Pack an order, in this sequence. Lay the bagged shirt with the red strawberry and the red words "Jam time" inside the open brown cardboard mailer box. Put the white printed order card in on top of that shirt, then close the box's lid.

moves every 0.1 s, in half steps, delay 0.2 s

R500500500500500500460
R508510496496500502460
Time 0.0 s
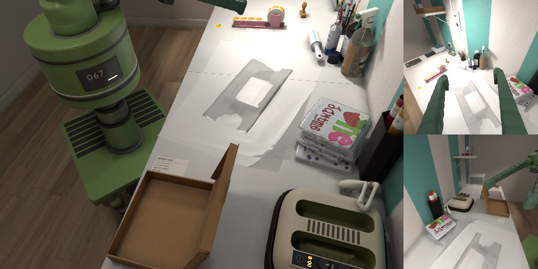C548 R511605484575547546554497416140e416478467

R522524489488500502460
R541544479478498505500
R559564470470498509500
R569574466466500511460
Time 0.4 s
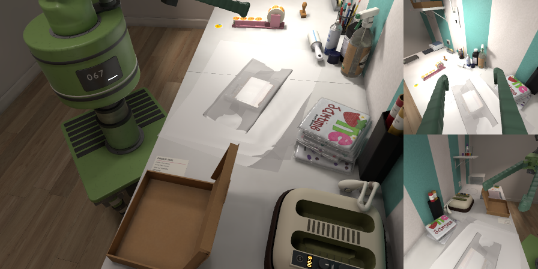C548 R515610481574552543555490417137e420479466

R571574464464500511460
R569574464464500513460
R569576462466500513468
R571576464466502513500
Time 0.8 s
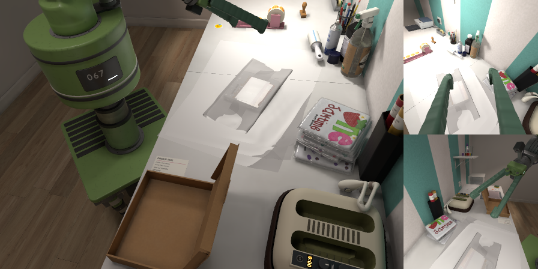C548 R530627474568567529558475422103e433486467

R571574464466502513500
R569574464468502513500
R569574462470502513500
R571574462470502515500
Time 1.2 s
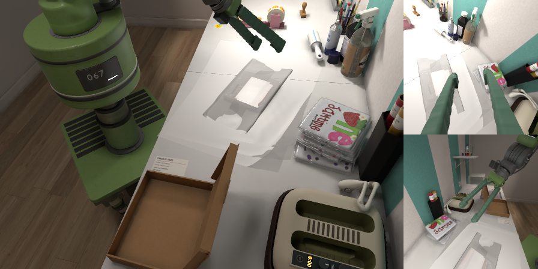C548 R544641467562577515561465429080e444493469

R571572464472504515500
R571572464474504515500
R571574462474504515500
R571574462476504515500
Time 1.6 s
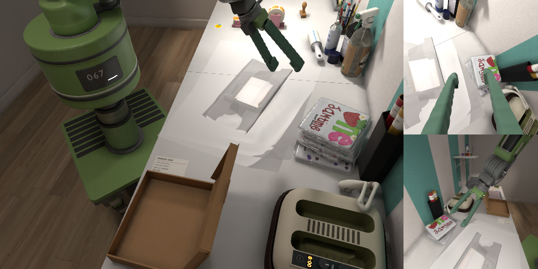C548 R560660459552585496565457437080e463510474

R571576464478506515500
R567580464482506514500
R563584466482506512500
R549576473484506510500
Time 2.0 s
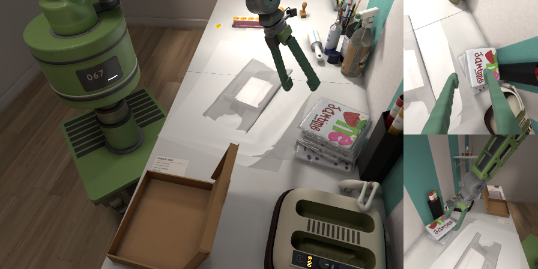C548 R574678452541589481568456442080e476532477

R536560481488506506500
R520536489494504502500
R508516494
hold
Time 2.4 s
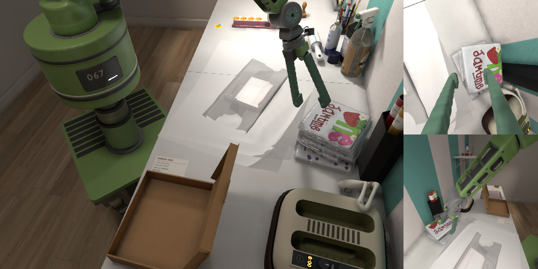C548 R581692448533590472569457442080e483552479

hold
R504538500502500502500
R506574500504500506500
R506578498504500506500
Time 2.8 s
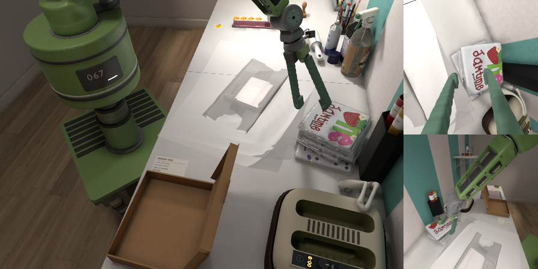C548 R582694448533590473569457442080e484555478

R504554498504498502500
R500528500
R500512500500500500500
hold
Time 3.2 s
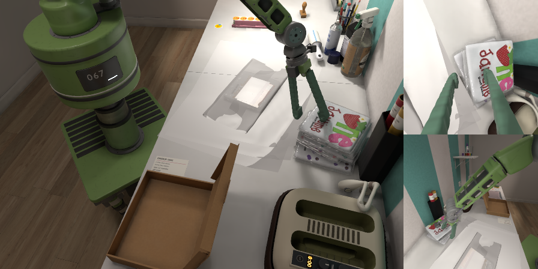C548 R583707448530592475571461441080e485567477

R498502502
hold
R494504502500500498500
R488506508496500496500
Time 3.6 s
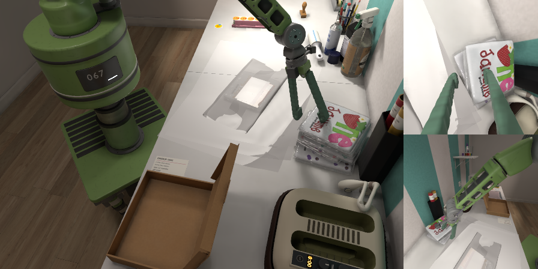C548 R583707448530592475571460442080e485568477

R482506514494500494500
R480506517494500494500
R480506515496500494500
R480504517496500494490
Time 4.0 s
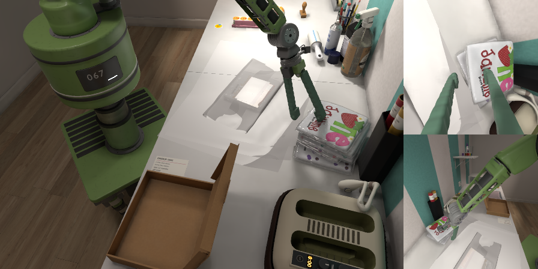C548 R580708450535589471569455443081e485564480

R488502510492500492500
R498500500488502488500
R506496494488502484500
R510494492486500482489
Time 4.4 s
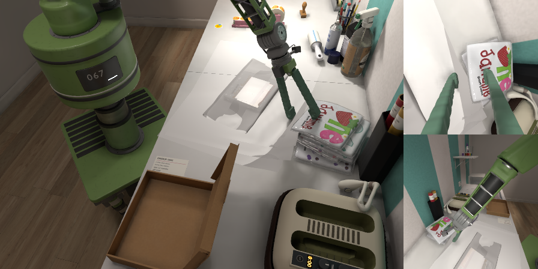C548 R577708452540585466566447446075e485562484

R510496492481500478500
R510498492479500475488
R512496494477500473500
R514494494475500471482
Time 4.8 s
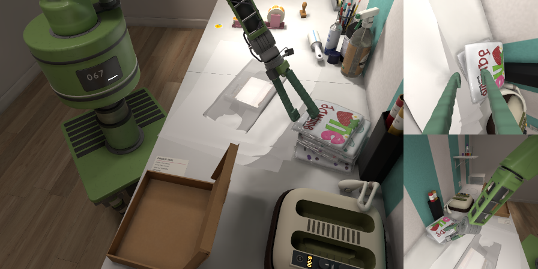C548 R579708450552573456556432454060e485565487

R510496496475500469500
R508496498475500469460
R506494496477500473460
R504492498479500477490
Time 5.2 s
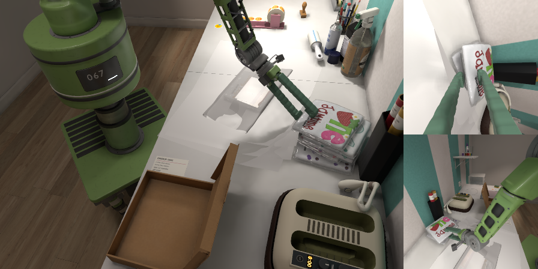C548 R581707449565554446542416465039e486573492

R502490498486500484490
R500486498494500492491
R500482500502500500494
R496484502504500506500
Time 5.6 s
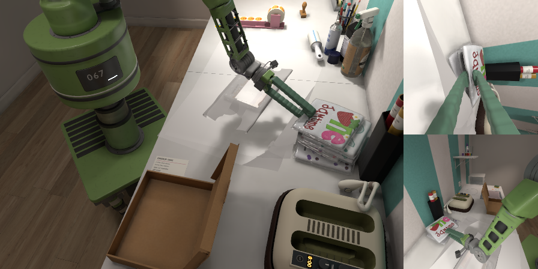C548 R582705449571537441529407476008e485585496

R498488502504500506495
R498496500502500502495
hold
hold
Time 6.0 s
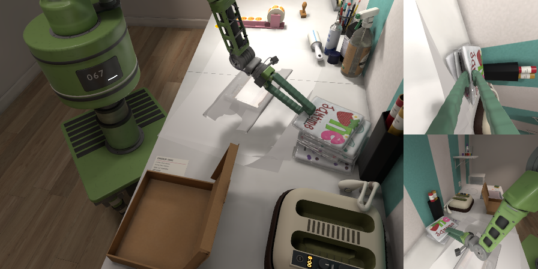C548 R581702449571541442531409474004e486579495

hold
hold
hold
R500476498502502504500
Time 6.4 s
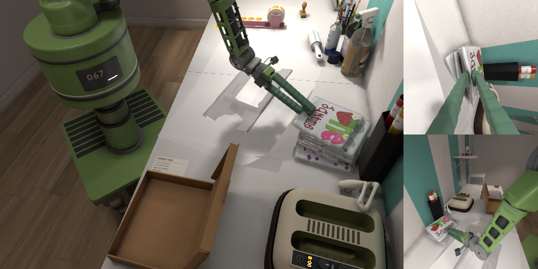C548 R581702449571540442531409474003e486579495

R502450498506506508500
R502420496510512512500
R502402496512514514500
R504390496512516514500
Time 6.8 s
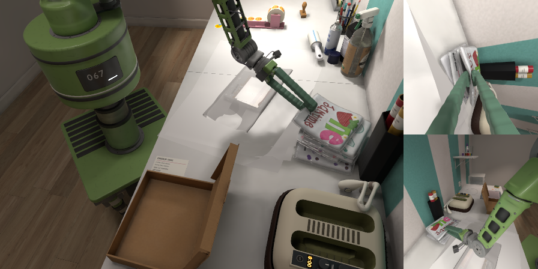C548 R582692449566546441534411469003e485567495

R504388494512516512500
R502390496512516512500
R494390494510516512500
R480392493510516510500
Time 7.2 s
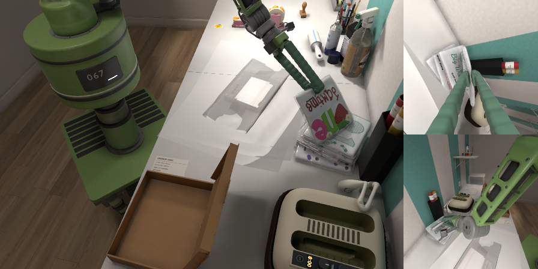C548 R582668448555557439538418457003e481542495

R464398489510516510500
R442412484510516510500
R423428480510516508500
R407448478508518508500
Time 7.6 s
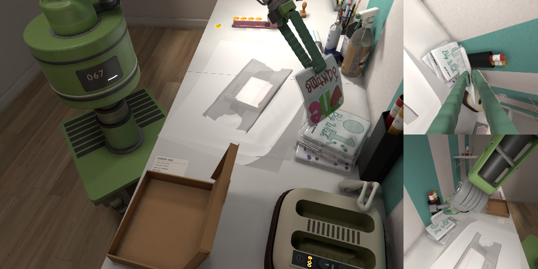C548 R575647446545565439538424447003e472522493

R397466479508518508500
R391482479506516506500
R389492477506516506500
R387496477506518506500
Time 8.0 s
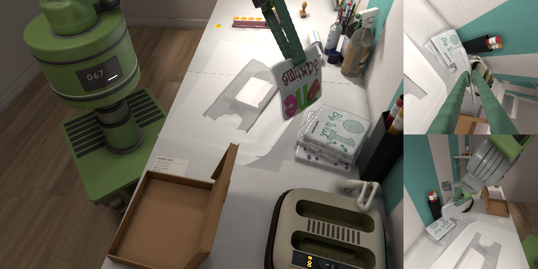C548 R553638441535571439534430438003e461506491

R389498479506518506500
R387498479506518506500
R387498477506516506500
R389498477506516504500
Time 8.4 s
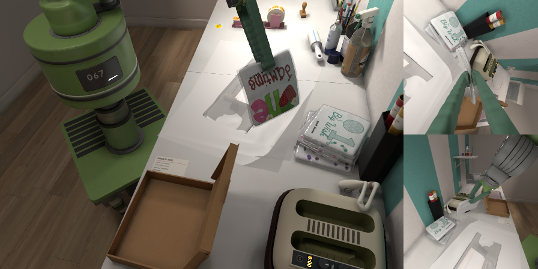C548 R529637437526575439529434431003e452496488

R389496479504518504500
R387496479504518504500
R389496479504516504500
R389498475504516504500
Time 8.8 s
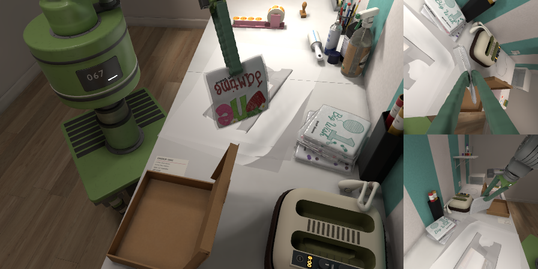C548 R505636432519578440522437425003e441488485

R391498473504516504500
R393498467502516502500
R397500457502516502500
R405504444502518502500
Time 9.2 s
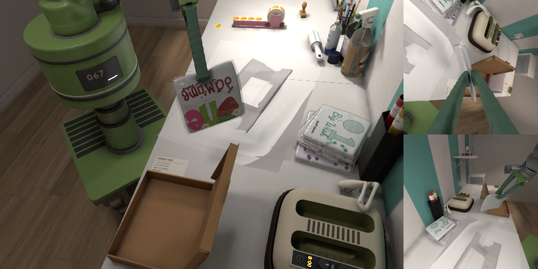C548 R485635427512580441515440421003e434483482

R414506430502518502500
R428508418500516502500
R438508410500516502500
R451512403500516502500
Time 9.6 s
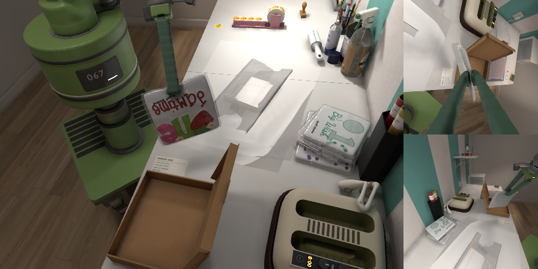C548 R463637411505581442504442419003e425480473

R463514397500514502500
R471514393498514502500
R475514393498516500500
R479516393498516500500
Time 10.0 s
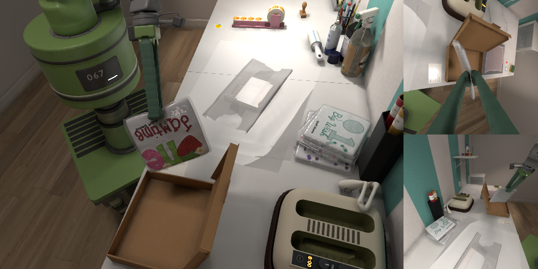C548 R454640389497582443496443418003e424483459

R479518393498514500500
R481522394498514500500
R483528398498514500500
R490534408496512500500
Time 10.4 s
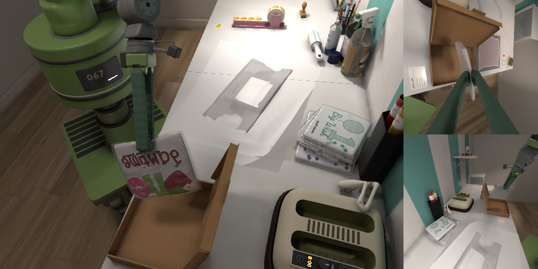C548 R449644366491583445486444418003e425490445

R494538422496510500500
R498538440498508500500
R501536456498508500500
R503530470
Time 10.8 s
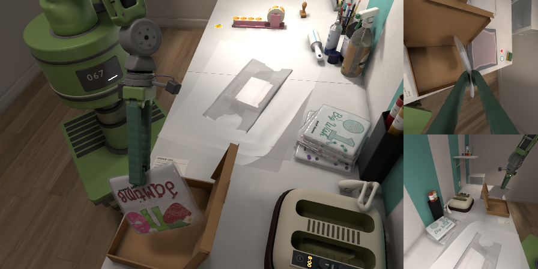C548 R447651350486582445480443420003e427498434

R503522480498502500500
R502510490498502500500
hold
hold
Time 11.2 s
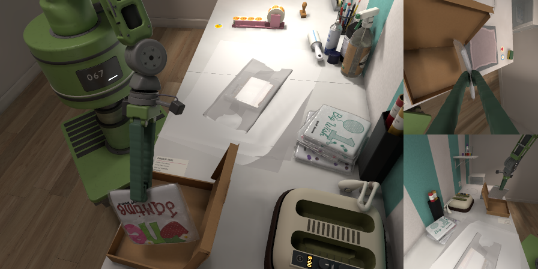C548 R447657344484582445477443421003e430505428

hold
R500500500
hold
hold
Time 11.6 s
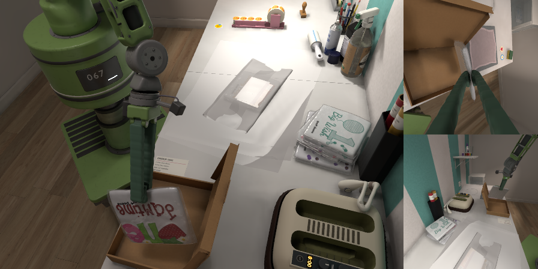C548 R447657344484582445477443421003e431506428

hold
hold
hold
hold
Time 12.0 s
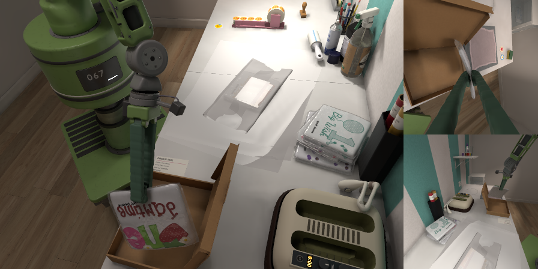C548 R447657344484582445477443421003e431506428

hold
hold
hold
hold
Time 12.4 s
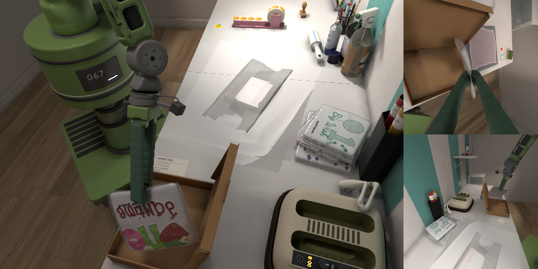C548 R447657344484582445477443421003e431506428

hold
hold
hold
hold
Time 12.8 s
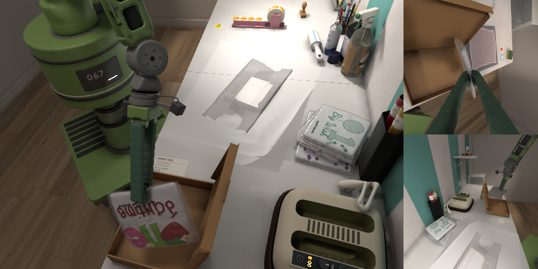C548 R447657344484582445477443421003e431506428

hold
hold
hold
hold
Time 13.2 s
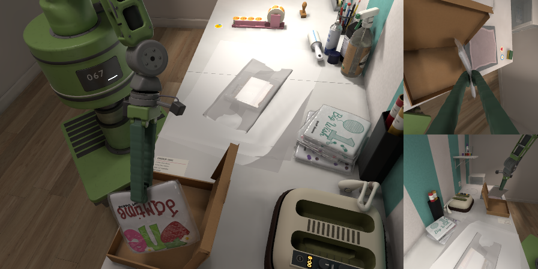C548 R447657344484582445477443421003e431506428

hold
hold
hold
hold
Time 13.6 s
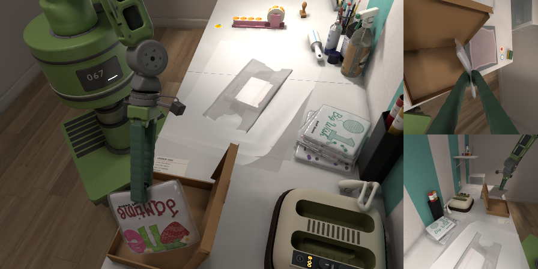C548 R447657344484582445477443421003e431506428

hold
hold
hold
hold
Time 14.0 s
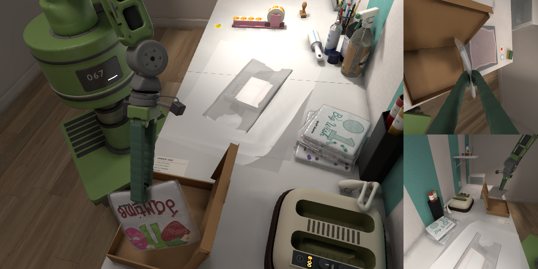C548 R447657344484582445477443421003e431506428

hold
hold
hold
hold
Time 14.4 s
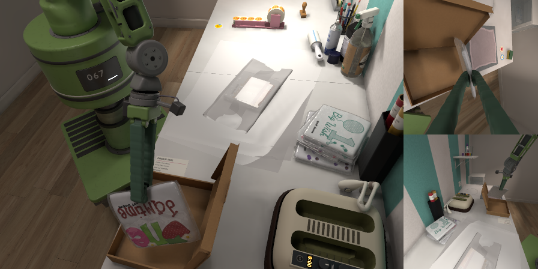C548 R447657344484582445477443421003e431506428

hold
hold
hold
hold
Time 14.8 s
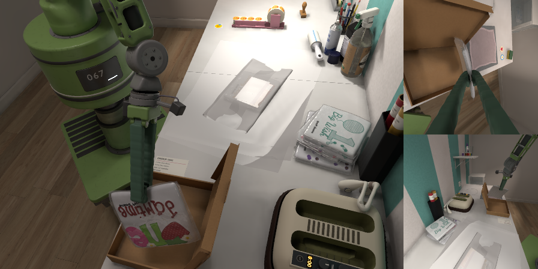C548 R447657344484582445477443421003e431506428

hold
hold
hold
hold
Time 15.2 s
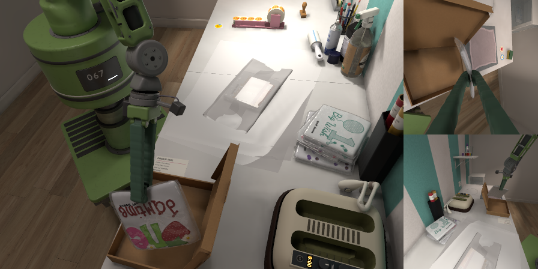C548 R447657344484582445477443421003e431506428

hold
hold
hold
hold
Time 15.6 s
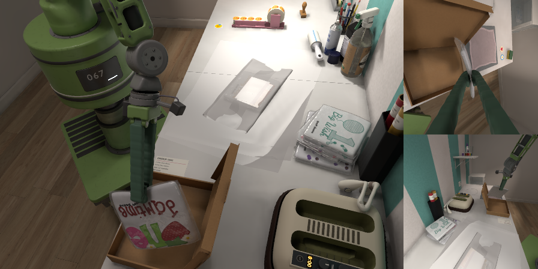C548 R447657344484582445477443421003e431506428

hold
hold
hold
hold
